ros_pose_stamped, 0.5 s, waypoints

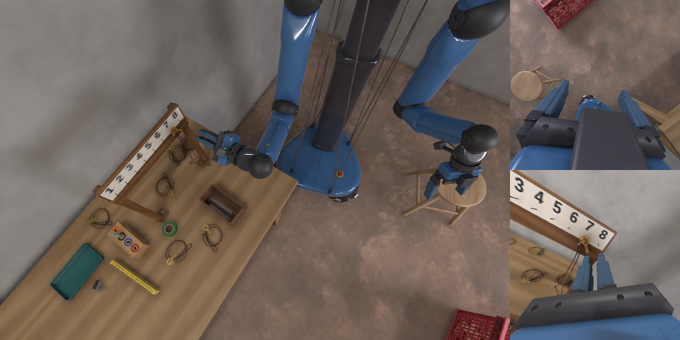R 470 -429 396, -27 -96 -10, -75 14 64, 13. L 394 362 256, 35 16 -92, 42 -91 0, 94. Base. Camera 788 -95 1102, -33 -18 -93, -30 95 -8
right_pose: {position: {x: 0.4696, y: -0.4288, z: 0.3962}, orientation: {x: 0.624, y: -0.399, z: 0.198, w: 0.642}}
right_gripper: {position: 0.0133}
left_pose: {position: {x: 0.3939, y: 0.3618, z: 0.2562}, orientation: {x: -0.957, y: -0.211, z: -0.193, w: 0.043}}
left_gripper: {position: 0.0940}
base: {forward: 0.0000, left: 0.0000, turn_left: 0.000}

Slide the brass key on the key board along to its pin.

right_pose: {position: {x: 0.4533, y: -0.5003, z: 0.3524}, orientation: {x: 0.597, y: -0.394, z: 0.208, w: 0.667}}
